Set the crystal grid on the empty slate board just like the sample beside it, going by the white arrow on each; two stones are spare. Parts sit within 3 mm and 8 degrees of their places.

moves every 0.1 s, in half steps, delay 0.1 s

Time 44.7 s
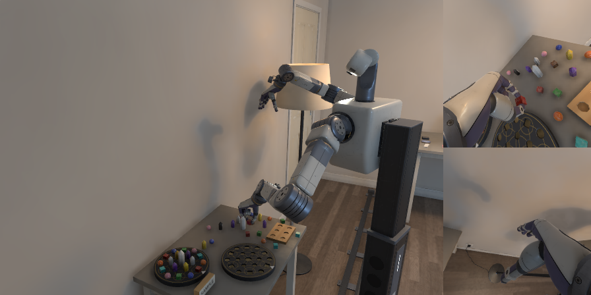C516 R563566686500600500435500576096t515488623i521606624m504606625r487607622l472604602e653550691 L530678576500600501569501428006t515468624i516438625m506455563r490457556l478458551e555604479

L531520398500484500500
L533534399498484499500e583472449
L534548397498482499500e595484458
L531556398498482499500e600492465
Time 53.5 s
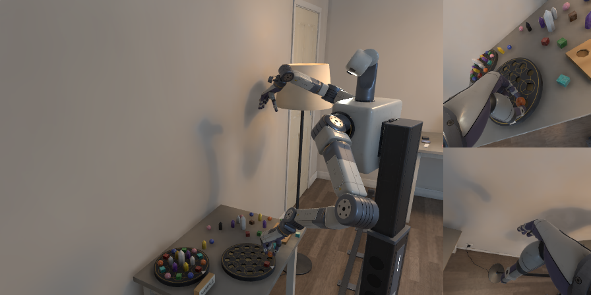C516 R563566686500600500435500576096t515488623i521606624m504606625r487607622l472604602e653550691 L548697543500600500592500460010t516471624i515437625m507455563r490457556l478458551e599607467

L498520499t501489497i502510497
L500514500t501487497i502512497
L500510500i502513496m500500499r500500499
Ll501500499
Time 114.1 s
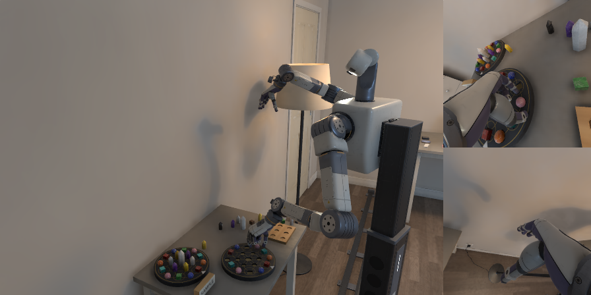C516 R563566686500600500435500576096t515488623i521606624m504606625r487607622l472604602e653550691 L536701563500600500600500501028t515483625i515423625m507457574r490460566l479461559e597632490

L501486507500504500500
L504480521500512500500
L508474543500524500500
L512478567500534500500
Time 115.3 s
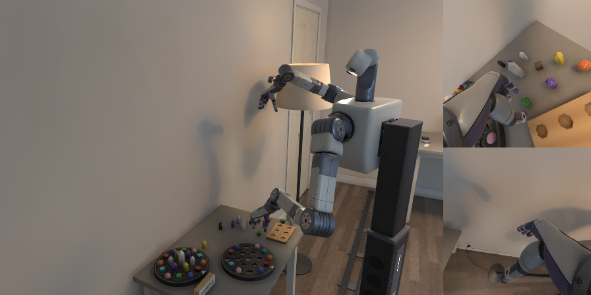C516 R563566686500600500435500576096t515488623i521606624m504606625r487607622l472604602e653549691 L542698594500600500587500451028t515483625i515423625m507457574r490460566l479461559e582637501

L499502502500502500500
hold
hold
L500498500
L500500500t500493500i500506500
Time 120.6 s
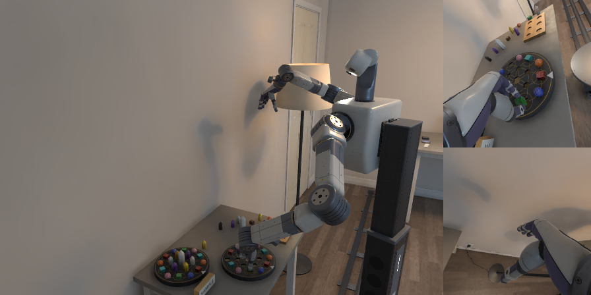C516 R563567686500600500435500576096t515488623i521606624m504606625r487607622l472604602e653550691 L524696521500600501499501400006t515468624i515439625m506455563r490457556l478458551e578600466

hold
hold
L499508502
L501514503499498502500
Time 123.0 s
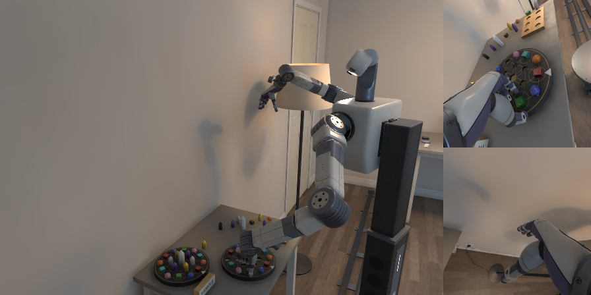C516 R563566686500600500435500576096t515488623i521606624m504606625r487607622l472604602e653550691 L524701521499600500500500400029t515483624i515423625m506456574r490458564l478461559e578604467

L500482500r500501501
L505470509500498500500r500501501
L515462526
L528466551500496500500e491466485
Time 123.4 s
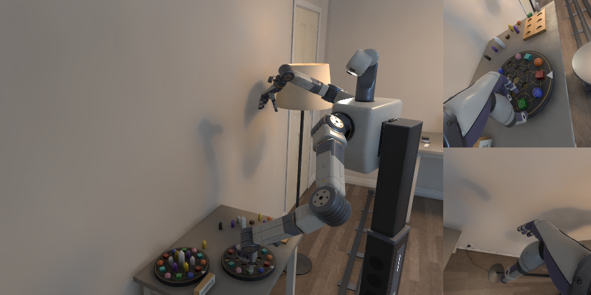C516 R563566686500600500435500576096t515488623i521606624m504606625r487607622l472604602e653550691 L525697522499600500501500400029t515484624i515423625m506456574r490459565l479461559e579602466

L539480580500496500500r500500501e479476493
L550492600500494500500
L556498612500494500500
L558498613501494498500
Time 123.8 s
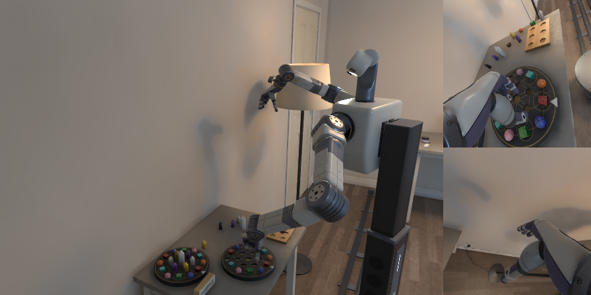C516 R563566686500600500435500576096t515488623i521606624m504606625r487607622l472604602e653550691 L533693538499600499504499400029t515484624i515423625m506456574r490460566l479461559e575597465

L558500613501494498500e495548526
L558500613501494498500e532582536
L560500613500494500500e556602546
L558500613500494500500e560602557
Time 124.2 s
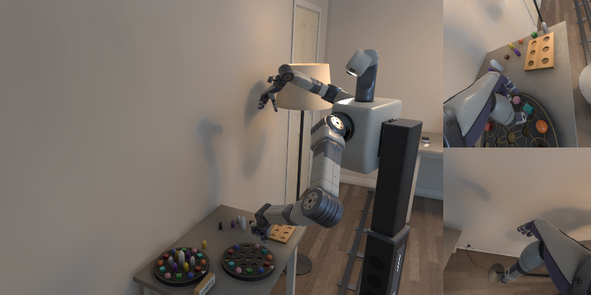C516 R563566686500600500435500576096t515488623i521606624m504606625r487607622l472604602e653550691 L544693560500600500508500400029t515483624i515423625m506456574r490460566l479461559e574605469

L558500613500494500500e562600568
L557500614500494500500e560594578
L557500614500494500500e559588585
L556500612e557578590
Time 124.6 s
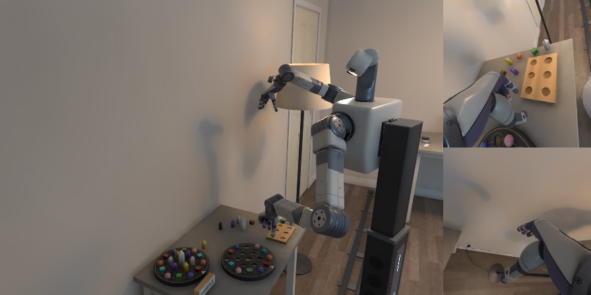C516 R563566686500600500435500576096t515488623i521606624m504606625r487607622l472604602e653549691 L556693581500600499512499401029t515483624i515423625m506456574r490460566l479461559e586624482

L558498613502496501500e556570596
L558498613502494501500
L560500613500494500500
L556504607500494500500e522538590
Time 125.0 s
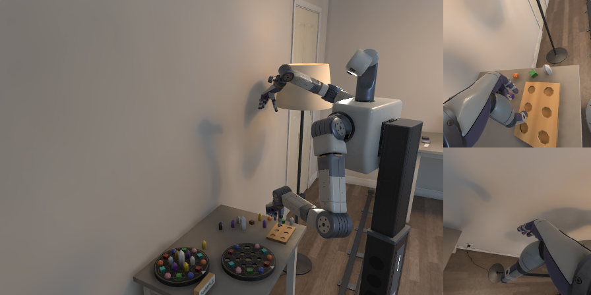C516 R563566686500600500435500576096t515488623i521606624m504606625r487607622l472604602e653550691 L567693603500600500516500401029t515483624i515423625m506456574r490460566l479461559e596638500

L549512598500496500500e495528576
L539520576500496500500e474518554
L526526551e470510533
L514524523500498500500e472502514
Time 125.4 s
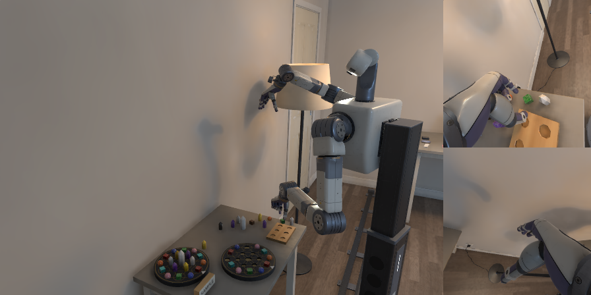C516 R563566686500600500435500576096t515488623i521606624m504606625r487607622l472604602e653550691 L576696620500600499519499402029t515483624i515423625m506456574r490460566l479461559e598645516

L503518508
hold
hold
hold
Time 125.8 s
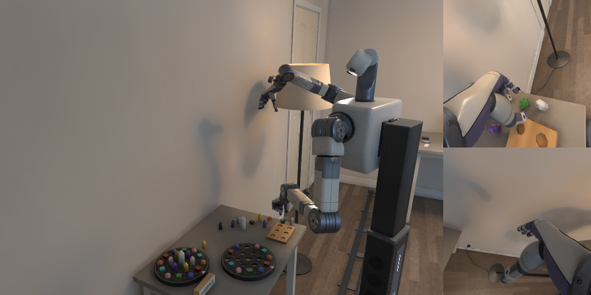C516 R563566686500600500435500576096t515488623i521606624m504606625r487607622l472604602e653549691 L577699622500600499519499402029t515483624i515423625m506456574r490460566l479461559e594645518

L501512498t500494500i500506500
L501522498500502500500t500488500i500512500
L501526498i500512500
L498520499502502501500t500490500i500511500
L500514500t500498500i500505500
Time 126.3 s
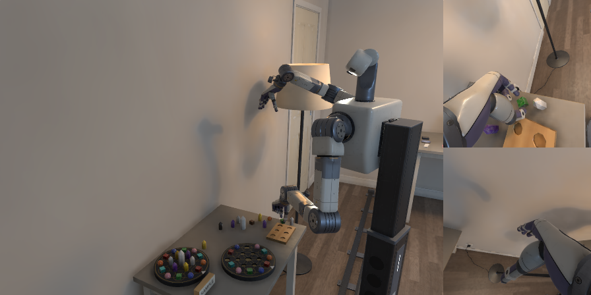C516 R563566686500600500435500576096t515488623i521606624m504606625r487607622l472604602e653550691 L577702622500600499518499402014t515474624i515433625m506456574r490460566l479461559e594645518

L500508500t500498500i500503500
Lt500497500i500501500
Lt501497499i501506498m500500499r500500499
Lt501492498i502511497m500500497r500500497l500500498
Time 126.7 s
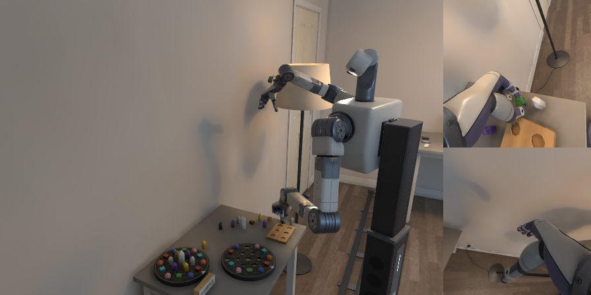C516 R563566686500600500435500576096t515488623i521606624m504606625r487607622l472604602e653550691 L577704622500600500518500402009t515471624i515437626m506456574r490460566l479461559e594645518

Lt501488496i502515495
Lt501487496i502513496m500500497r500500497l501500497
L500494500t501486496m500500497r500500497
L500482500m500500497l501499497
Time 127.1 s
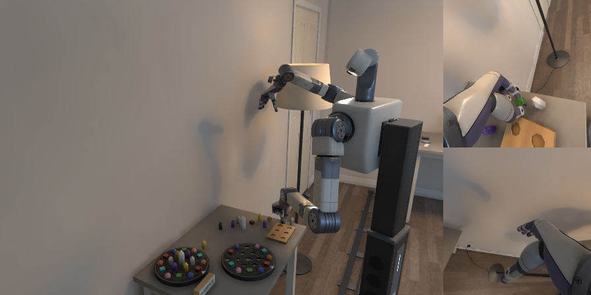C516 R563566686500600500435500576096t515488623i521606624m504606625r487607622l472604602e653550691 L577704622500600500518500402007t515470624i516440625m506456571r490460563l479461557e594645518

L496468494i502513496m500500497r500500497
L487454485500502500500m500500497r500500497l500500498
L471452468500504500500m500500497l500500498
L451460446500506500500t501488497i502512496m500500497r500499497l500500498
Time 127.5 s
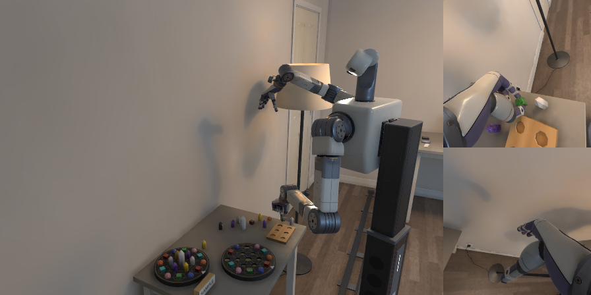C516 R563566686500600500435500576096t515488623i521606624m504606625r487607622l472604602e653550691 L576698621500600500518500402007t515470624i516440625m506456568r491460560l479460554e593644516

L434476426498508499500t501489497i502511496m500500497l500499498
L423488416498508499500m500500497
L417498409500508500500t501490497i501510497m500499498r499499499l500499499
L417500409501508498500t501489497
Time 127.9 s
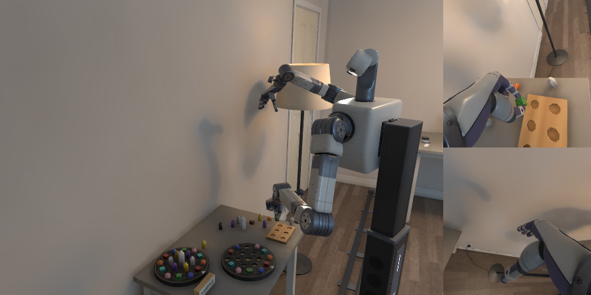C516 R563566686500600500435500576096t515488623i521606624m504606625r487607622l472604602e653550691 L565693609500600500513500401007t515470624i516440625m506456564r491459557l479459552e581638504

L418500408501508498500
L417500409500508500500i502511496r500499499l500499499
L418502408500506500500e432414440
L418502408500506500500e433408449
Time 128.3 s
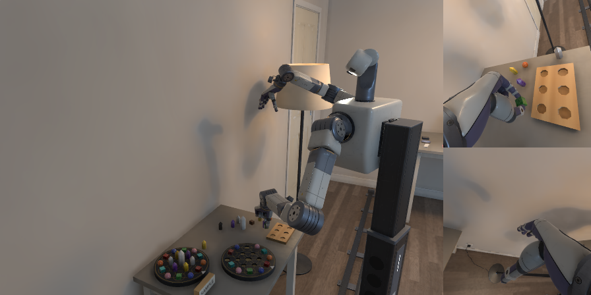C516 R563566686500600500435500576096t515488623i521606624m504606625r487607622l472604602e653550691 L549693591500600500507500400007t515470624i516440625m506455563r490458557l478459551e566624490

L420502408500508500500r500499500e431404459
L421508411500508500500t502487496i502512496e431404472
L428514420498508499500e445424485
L440516437498506499500e466450494
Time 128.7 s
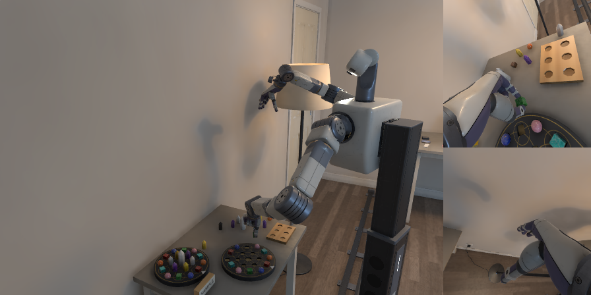C516 R563566686500600500435500576096t515488623i521606624m504606625r487607622l472604602e653550691 L533693574500600500502500400007t515470624i516440625m506455563r490457556l478458551e553606481

L464514458i502513496e486478498
L482510477500502500500e496492498
L493504491
hold
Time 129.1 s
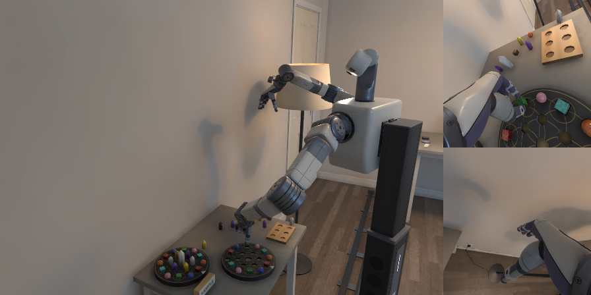C516 R563566686500600500435500576096t515488623i521606624m504606625r487607622l472604602e653550691 L525696565500600500499500400007t516469624i516440625m506455563r490457556l478458551e549599481

L500500500t501489497i501512496
Li501511496
Lt501490497
L502502501
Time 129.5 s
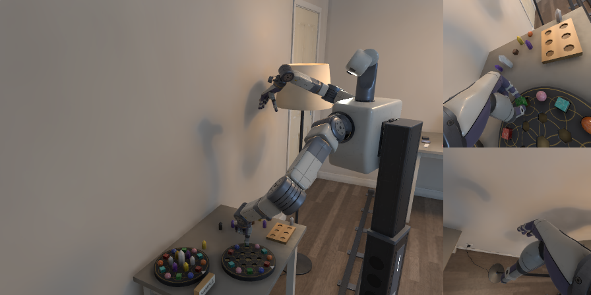C516 R563566686500600500435500576096t515488623i521606624m504606625r487607622l472604602e653550691 L524696564500600500499500400007t515469624i516440625m506455563r490457556l478458551e549599481

L502508501t501489497
L503514503501498503500
L503520503t501487496i502512496
L503520503
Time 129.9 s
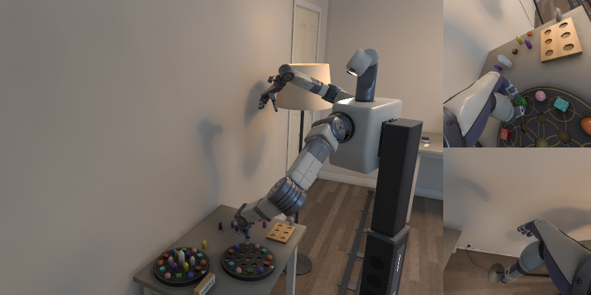C516 R563566686500600500435500576096t515488623i521606624m504606625r487607622l472604602e653550691 L525697564500600500499500400007t515470624i516440625m506455563r490457556l478458551e549601481

L500516500500498500500
L500512500
hold
hold
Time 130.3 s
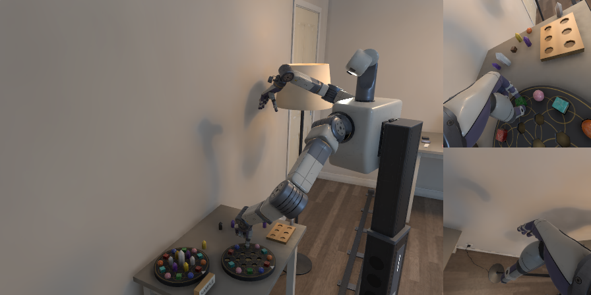C516 R563566686500600500435500576096t515488623i521606624m504606625r487607622l472604602e653550691 L525701565499600500501500400007t515470624i516440625m506455563r490457556l478458551e551604482

hold
Lt501490497i501509497
Lt500497499i500503499
Lt500501500i500499500
Lt500503500i500497500
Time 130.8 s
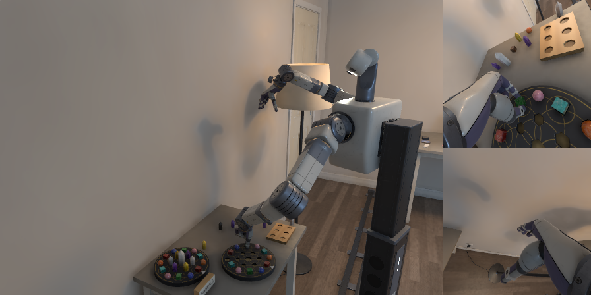C516 R563566686500600500435500576096t515488623i521606624m504606625r487607622l472604602e653550691 L525701565499600500501500400008t515470624i516439625m506455563r490457556l478458551e551604482

Lt500505500i500495500
Lt500517500i500482500m500502503r500502503l500502504
Lt500513500i499484500m500501504r500503504l500501503
Li500489500m500501509r500502506l501502506
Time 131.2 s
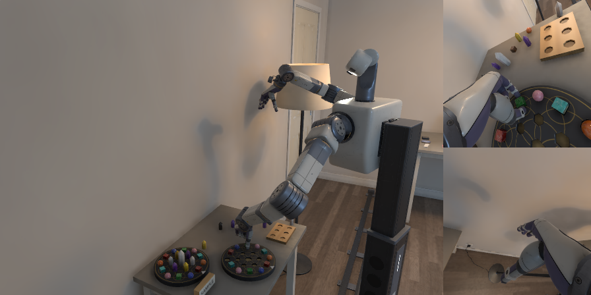C516 R563566686500600500435500576096t515488623i521606624m504606625r487607622l472604602e653550691 L525701565499600500501500400018t515477624i515432625m506455563r490457557l478459551e551604482

Lt500502500m500501507l500501503
Lm500500506l500500503
Lr500500502l500500502
L498498499m500499502r500500502
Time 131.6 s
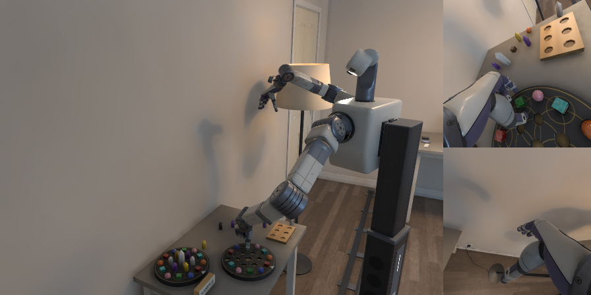C516 R563566686500600500435500576096t515488623i521606624m504606625r487607622l472604602e653550691 L525701565499600500501500400031t515486624i515421625m506457572r490460562l478460557e551604482

L500496500r500500502
L502486505500498500500r500500502l500500501
L508476512500494500500
L517462531500484500500e513502490
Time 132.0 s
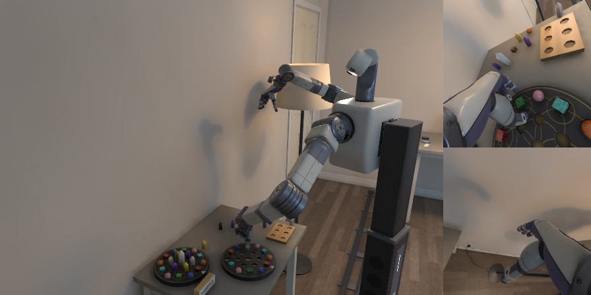C516 R563566686500600500435500576096t515488623i521606624m504606625r487607622l472604602e653550691 L525700565499600500501500400032t515486624i515421625m506456574r490460565l478460558e550603482

L531454555500474500500e544538493
L544458580500464500500l501501501e582588507
L552470597500458500500e607622536
L557486605500456500500e619636567
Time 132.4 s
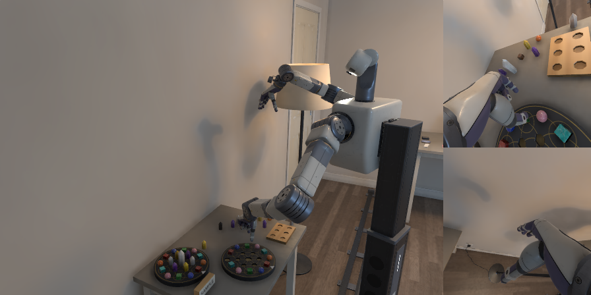C516 R563566686500600500435500576096t515488623i521606624m504606625r487607622l472604602e653550691 L530692574499600500516500401032t515486624i515421625m506456574r490460566l478461559e557609481

L557494610500456500500e621630592
L559498611500458500500
L559500611500458500500
L560500611499458502500
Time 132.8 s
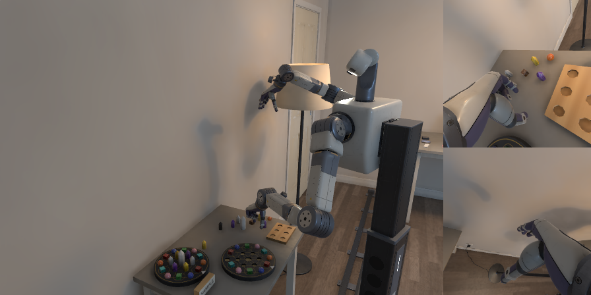C516 R563566686500600500435500576096t515488623i521606624m504606625r487607622l472604602e653550691 L541690595500600500544500410032t515486624i515421625m506456574r490460566l479461560e580634496

L560500611499456502500e585554626
L559498609499458502500e545534611
L554500602500458500500e512522597
L543512582500464500500e502514580
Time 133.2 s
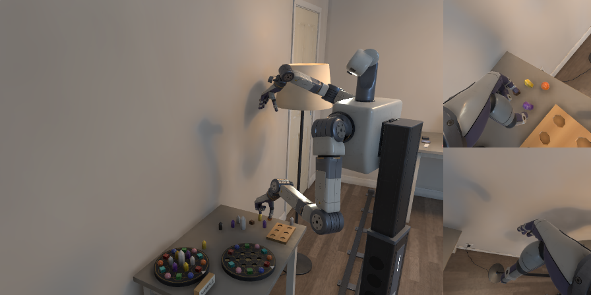C516 R564566686500600500435500576096t515488623i521606624m504606625r487607622l472604602e653549691 L553690616500600500567500426032t515486624i515421625m506456574r490460566l479461560e597645520

L531522559502470501500e498508560
L517532531502482501500e485502529
L508534512e471500507
L502528501e465498496
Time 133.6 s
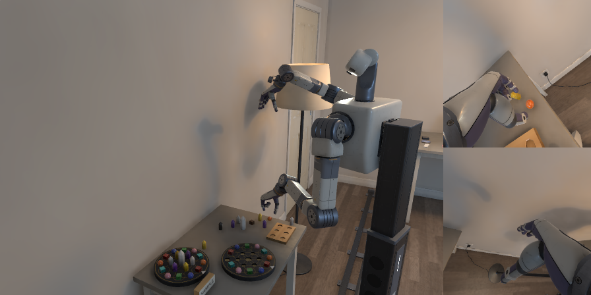C516 R563566686500600500435500576096t515488623i521606624m504606625r487607622l472604602e653550691 L560694629500600500581500442032t515486624i515421625m506456574r490460566l479461560e596647532

L499518497e472498494
L498508499e484498497
hold
hold
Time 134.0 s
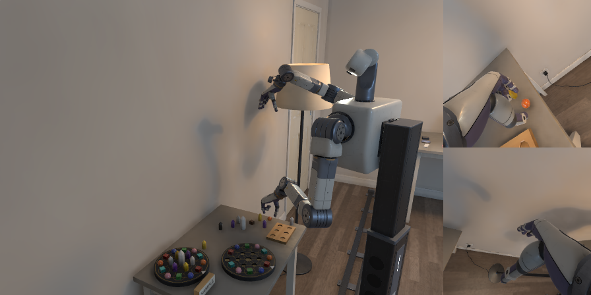C516 R563566686500600500435500576096t515488623i521606624m504606625r487607622l472604602e653550691 L560698629500600501581500442032t515486624i515421625m506456574r490460566l479461560e591647531

hold
hold
L502512501t500489500i499510500e485498500
L504524502t500488500i499512500e471498501
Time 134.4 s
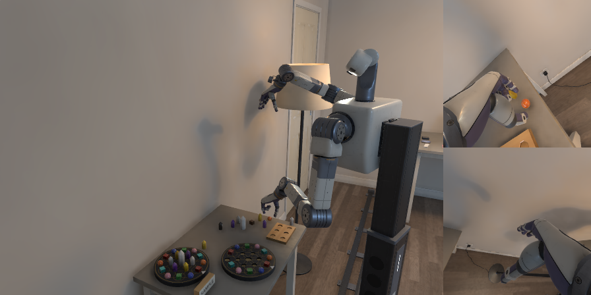C516 R563566686500600500435500576096t515488623i521606624m504606625r487607622l472604602e653550691 L560698629500600501581500442032t515485624i515421625m506456574r490460566l479461560e591647531

L502530501t500489500i500512500e467496501
L500526500t500492500i500506500e475498502
L500516500t500498500i500505500e480496502
L501510498498500499500t500498500i500503500e482498501
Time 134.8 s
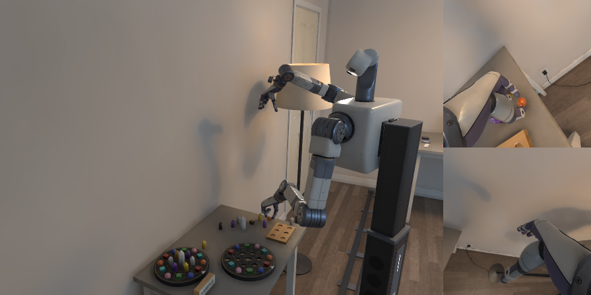C516 R563566686500600500435500576096t515488623i521606624m504606625r487607622l472604602e653550691 L560703629500600501581500442012t515472624i515434626m507456574r490460566l479461560e586646531

Lt500501500e486498503
Lt501494499i501507498m500500499r500500499l500500499
Lt501489497i502512496m500500497r500500497l500500497
Lt501487497i502514496l501500497
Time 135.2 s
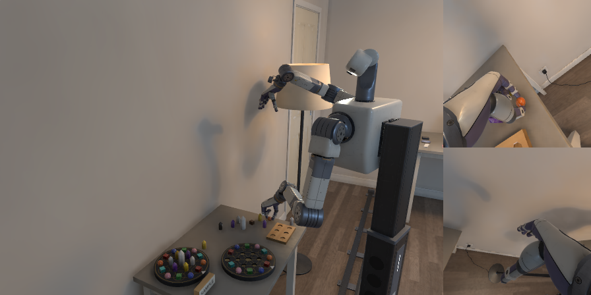C516 R563566686500600500435500576096t515488623i521606624m504606625r487607622l472604602e653550691 L561704629500600500581500442010t515472624i515437625m507456574r490460565l479461559e583646531

Lt501487496m500500497r500500497
L500494500t501487496m500500497r500500497l501499497
L500482500t501488497i502511497m500500497
L497462497t501490498i502510497m500500497r500500497l500500498
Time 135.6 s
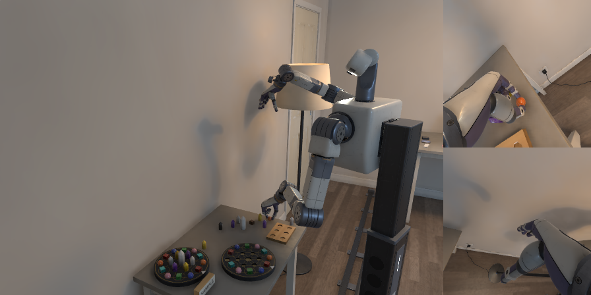C516 R563566686500600500435500576096t515488623i521606624m504606625r487607622l472604602e653550691 L561703629500600500581500442009t515471624i515438625m507456570r490460561l479461555e583646531

L493444491t501492498i502509497m500500497r500500497l500500498
L482434472500498500500t501493499i501507498m500500497l500500498
L467434451500496500500t500495499i500505499m500500497r500499498l500499498
L449448427500494500500i500504499e468480434
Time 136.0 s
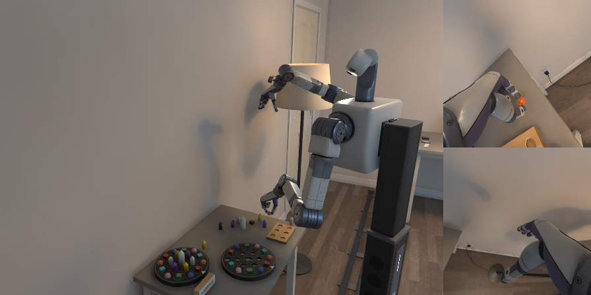C516 R563566686500600500435500576096t515488623i521606624m504606625r487607622l472604602e653550691 L558692626500600500582500443009t515471624i516438625m507456566r491460558l479460553e582646529

L438468407500492500500t500496499i500504499r499498500l500499500e462472416
L432486401500492500500t500497499i500503499m500500501r499499501l500500501e464464408
L430496395500492500500t501498499i500502499m500500503r500500502l500500502e467458405
L429498397500494500500t501498500i500501500m500500504r500501503l500501503e468450408
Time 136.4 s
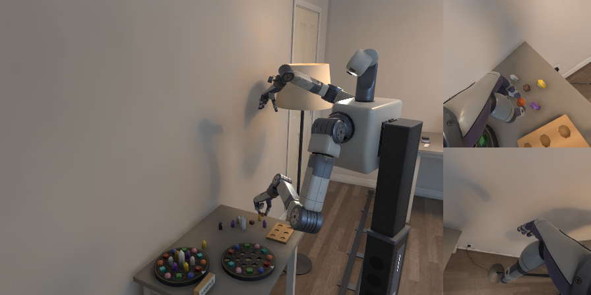C516 R563566686500600500435500576096t515488623i521606624m504606625r487607622l472604602e653550691 L546687609500600500584500446010t515472624i515437625m507456565r490458558l479460553e575641514

L429500397500494500500t501496499i501503499e469444410
L429500397500494500500t500492498i501508498r500500501l501500501e470438413
L430500395499492502500m500500498r500499498l501499498e472434418
L429500397497492501500i501508498m500500497
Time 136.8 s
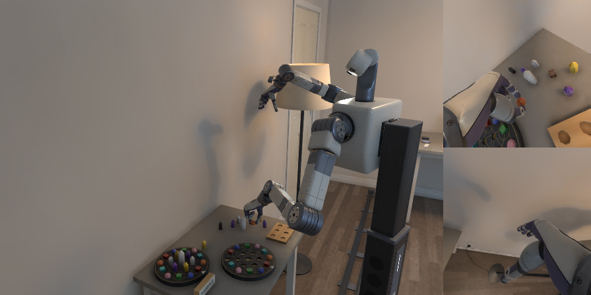C516 R563566686500600500435500576096t515488623i521606624m504606625r487607622l472604602e653550691 L533687589500600500587500450009t515471624i515437625m507456568r490459561l479460555e569630496

L428500394498492499500i501508498r500499497
L429500397500494500500m500500497l500499498
L431500398500494500500r500499498
L430502395499492502500i501507498m499499498
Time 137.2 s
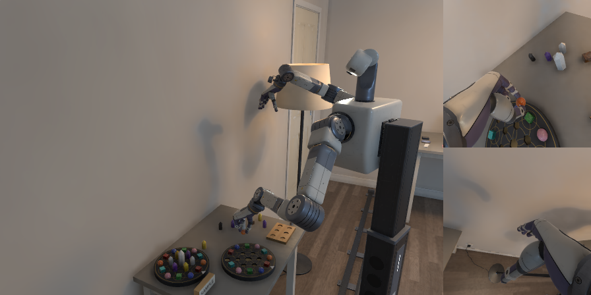C516 R563566686500600500435500576096t515488623i521606624m504606625r487607622l472604602e653550691 L519687569500600500589500454009t515471624i515438625m507456565r490458558l479459552e565616482

L429504397499492502500t501493499e483428458
L435514404500492500500i501506498
L443530416500494500500t501494499m500500501
L460542437500494500500i501505499r500500501l500500501
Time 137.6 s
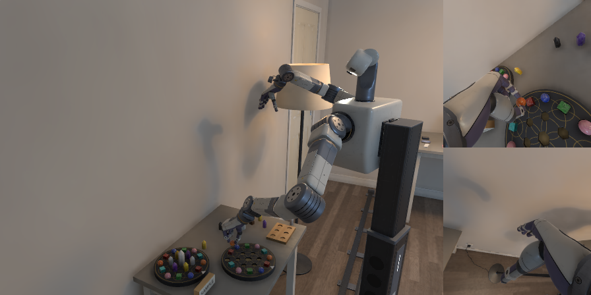C516 R563566686500600500435500576096t515488623i521606624m504606625r487607622l472604602e653549691 L506688550500600500591500458010t515471624i515438625m506455563r490457557l479459552e561603474

L476542461t501495499m500501502
L489532484i500505499l500501501
L495520496t500496499i500504499m500500502r500501501l501501501
L500510500t500497499i500503499m500500502r500501502l501501502
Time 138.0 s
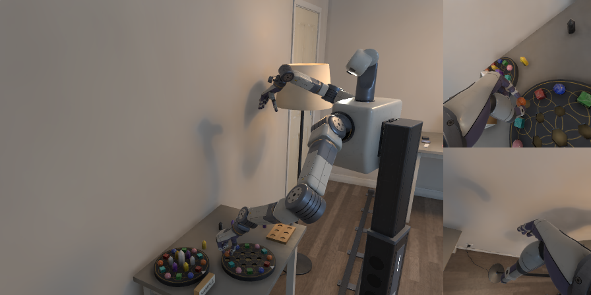C516 R563566686500600500435500576096t515488623i521606624m504606625r487607622l472604602e653550691 L501695543500600500592500460009t516471624i515437625m506456565r490458558l478459553e562603474

Lt500498499m500500503r500501503
Li500502500m500500503l500501502
L500500500t500496499i501504499m500500503r500500502
Lt500493499i501508498m500500501r499500500
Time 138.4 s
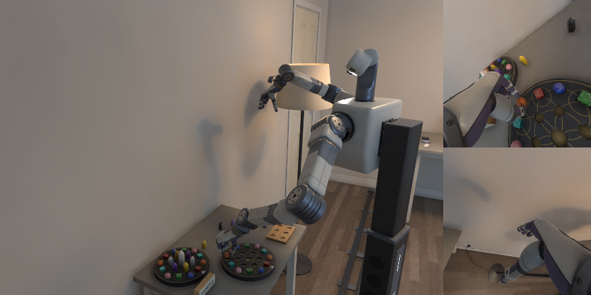C516 R563566686500600500435500576096t515488623i521606624m504606625r487607622l472604602e653549691 L501696543500600500592500460010t515471624i515437626m506456568r490459561l479460555e562604474

Li501507498m500500498r499500498l500499499
L499506502
L499514502m500500497r500499498l500499498
L499520502t501496499i501504499m500500499
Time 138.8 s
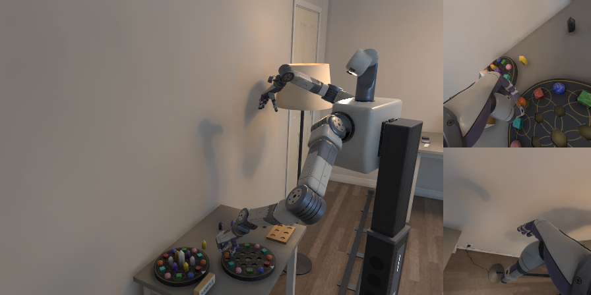C516 R563566686500600500435500576096t515488623i521606624m504606625r487607622l472604602e653549691 L501697543500600500592500460009t515471624i515438625m506456567r490459560l478460554e562604474

L499520502t500497499i500503499m500500501r500500501l501500500
L500516500t500498499m500500502l501501502
L500510500i500502500m500500503r500501502
Lt500496499i500503499r500501502
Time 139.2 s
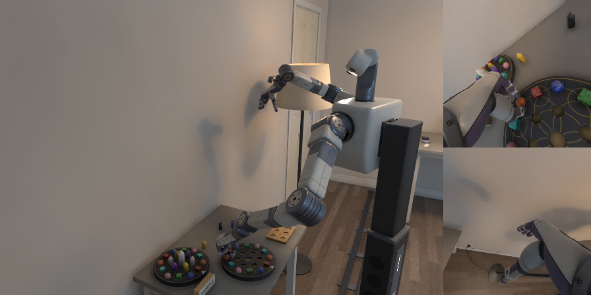C516 R563566686500600500435500576096t515488623i521606624m504606625r487607622l472604602e653549691 L501700543500600500592500460010t515472624i515437625m507456567r490459560l479460555e563607476

Lt501493499i501507499m500500501r500500501
Lt501494499i501507498m500500499r500499499l500499499
Lm500500498r500499498
Lt500495499i501505499
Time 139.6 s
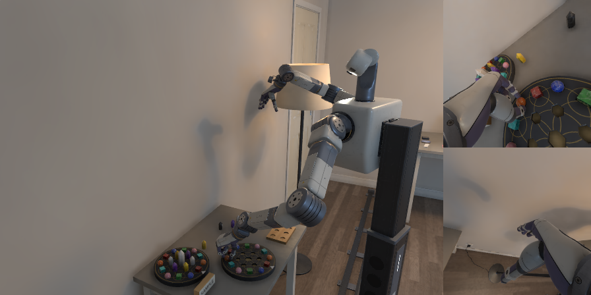C516 R563566686500600500435500576096t515488623i521606624m504606625r487607622l472604602e653549691 L501701543500600500592500460009t515471624i515438626m507456568r490458561l478460555e563608476

Lt500498500i500502500
Lt500499500i500499500m500500501r500500501l500501501
Lt500502500i500498500
Lt500504500i500496500
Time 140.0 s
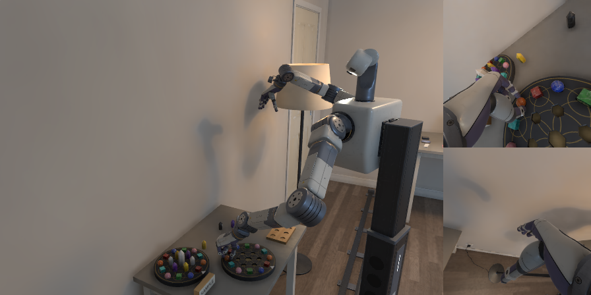C516 R563566686500600500435500576096t515488623i521606624m504606625r487607622l472604602e653549691 L501701543500600500592500460010t515472625i515437626m507456568r490458560l478460555e563608476

Lt500511500i500488500m500500502r500500502l501500501
Lt500511500i499488500m500501503r500501503l501500502
Lt500507500m500501504r500502503l501501502
Lt500502500i500497500m500500504r500501503l500501502
